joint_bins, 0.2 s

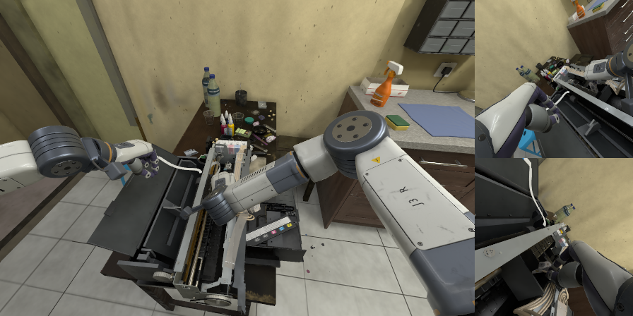R joints 91 1 -126 96 -152 74 -77, 568 47 887, 34 -20 -92, 92 27 29, 0, tips 17 40 125, 16 52 126, 6 44 64, -10 41 57, -22 41 52. L joints 94 76 -96 126 65 -46 34, 507 241 1052, 15 -8 -99, -88 44 -17, 0, tips 14 -40 123, 17 -52 125, 6 -44 68, -10 -41 60, -21 -41 55. Torso joints 734. Base. Camera 133 1 1451, 74 1 -68, 1 -100 0

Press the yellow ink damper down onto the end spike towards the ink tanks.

131 130 133 129 136 127 126 0 128 126 130 128 131 130 128 129 127 128 128 128 128 129 127 128 128 128 128 128 128 128 0 128 128 128 128 128 128 128 128 128 128 128 128 128 128 128 128 128 128 128
